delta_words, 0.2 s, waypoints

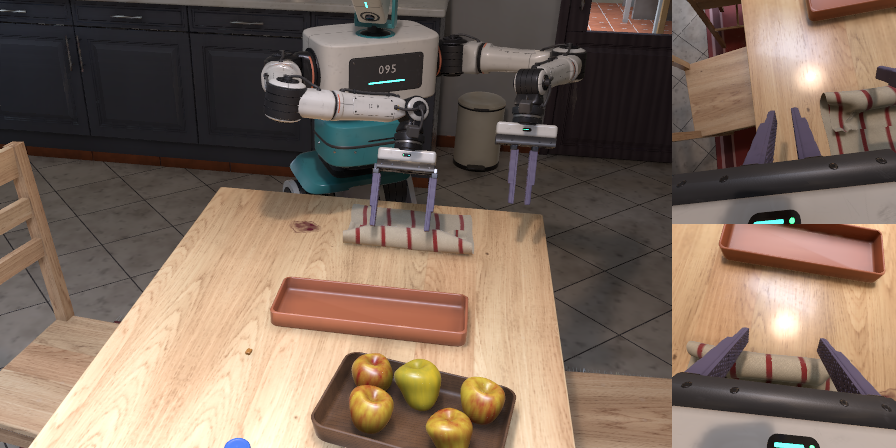R 149 788 1474, -11 83 -54, -98 -1 19, 110. L 413 732 1489, -8 90 -44, -98 0 19, 24. Base. Camera 867, 0 47 88, 100 -1 0

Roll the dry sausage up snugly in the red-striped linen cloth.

R right 11 down 5 near 15 tipnear 1 L right 1 tipaway 0 B500500500
